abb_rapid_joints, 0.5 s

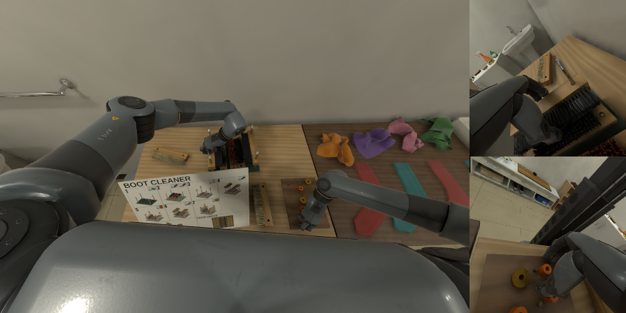R joints 15 75 -63 117 90 -69 -116, 245 -290 30, 0 0 -100, -87 49 0, 46, tips 17 15 124, 26 77 125, 6 77 125, -13 41 67. L joints 69 25 -93 59 -112 93 -27, 529 133 83, 1 0 -100, 17 -98 0, 60, tips 17 -9 124, 27 -85 125, 6 -85 124, -13 -42 57. Torso joints 785. Base. Head 4 60. Camera 117 4 743, 50 3 -87, 7 -100 0
T_ROB_R: MoveAbsJ [15.4,74.6,-63.3,116.6,89.9,-68.6,-116.1], vmax, fine, tool0;
T_ROB_R: g_MoveTo 45.9;
T_ROB_R: Set_thumb [16.8,14.8,123.6];
T_ROB_R: Set_index [26.3,76.9,124.7];
T_ROB_R: Set_middle [5.6,77.5,124.7];
T_ROB_R: Set_ring [-13.1,40.6,66.8];
T_ROB_L: MoveAbsJ [68.9,25.3,-93.3,58.6,-112.1,92.7,-26.5], vmax, fine, tool0;
T_ROB_L: g_MoveTo 59.6;
T_ROB_L: Set_thumb [16.7,-8.9,123.8];
T_ROB_L: Set_index [27.0,-84.9,124.6];
T_ROB_L: Set_middle [5.6,-85.0,124.5];
T_ROB_L: Set_ring [-13.5,-41.8,56.8];
Set_torso [785.4];
Set_base [0.0,0.0,0.0];
Set_head [4.0,60.0];

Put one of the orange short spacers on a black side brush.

T_ROB_R: MoveAbsJ [15.2,74.3,-63.5,116.3,89.6,-68.4,-116.1], vmax, fine, tool0;
T_ROB_R: g_MoveTo 25.8;
T_ROB_R: Set_thumb [16.8,25.3,123.1];
T_ROB_R: Set_index [25.7,66.8,124.2];
T_ROB_R: Set_middle [5.6,66.8,124.2];
T_ROB_R: Set_ring [-13.2,40.6,66.9];
T_ROB_L: MoveAbsJ [68.9,25.2,-93.3,58.4,-112.1,92.7,-26.6], vmax, fine, tool0;
T_ROB_L: g_MoveTo 44.8;
T_ROB_L: Set_thumb [18.7,-28.9,121.3];
T_ROB_L: Set_index [26.5,-74.4,123.6];
T_ROB_L: Set_middle [5.6,-75.0,123.0];
T_ROB_L: Set_ring [-13.5,-42.8,56.8];
